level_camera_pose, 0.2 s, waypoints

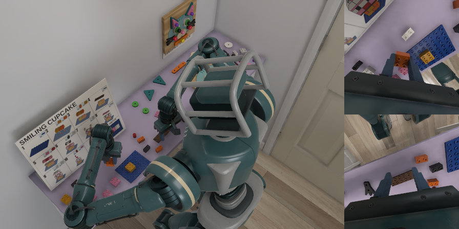R -15 1261 816, -1 100 0, -76 0 -65, 50. L -251 1252 679, 0 100 -1, 100 0 -8, 30. Base. Camera 1322, 0 81 59, 100 0 0
R496815454499600500424500435050 L437813420500600499600500492030 B500500500

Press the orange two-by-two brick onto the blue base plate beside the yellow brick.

R496815454499600500425499434050 L460816425500600499581500442000
